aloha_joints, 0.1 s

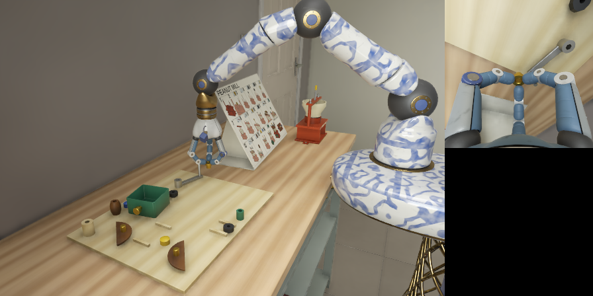R joints -23 47 -8 81 7 53 18, 582 169 69, 0 0 -100, 100 -8 0, 16, tips 0 -17 133, 14 8 133, -14 8 133. Torso joints 582. Base. Camera 79 968 475, 46 -81 -35, -87 -49 -2
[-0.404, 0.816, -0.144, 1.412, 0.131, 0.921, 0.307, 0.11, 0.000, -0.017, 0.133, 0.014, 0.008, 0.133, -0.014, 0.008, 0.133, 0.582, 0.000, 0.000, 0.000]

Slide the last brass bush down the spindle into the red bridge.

[-0.404, 0.817, -0.144, 1.411, 0.131, 0.921, 0.307, 0.01, 0.000, -0.010, 0.128, 0.004, 0.002, 0.126, -0.004, 0.003, 0.126, 0.582, 0.000, 0.000, 0.000]
